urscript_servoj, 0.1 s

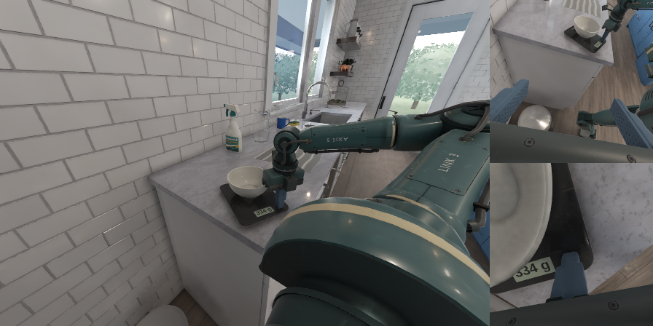R joints 49 123 -54 129 -74 77 44, 233 -465 946, 1 -1 -100, -55 -83 0, 0. L joints 81 38 -34 97 -62 91 -19, 420 93 1196, -3 -83 -55, -100 0 5, 110. Torso joints 325. Camera 83 -73 1284, 53 -73 -44, -81 -59 0
servoj([0.8608, 2.1550, -0.9358, 2.2439, -1.2830, 1.3443, 0.7633]) # right
rq_move(255) # right
servoj([1.4206, 0.6569, -0.5957, 1.6966, -1.0791, 1.5816, -0.3240]) # left
rq_move(0) # left
set_torso([0.325])

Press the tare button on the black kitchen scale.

servoj([0.8569, 2.1504, -0.9465, 2.2438, -1.2898, 1.3356, 0.7641]) # right
rq_move(254) # right
servoj([1.4228, 0.6542, -0.5976, 1.6941, -1.0805, 1.5819, -0.3234]) # left
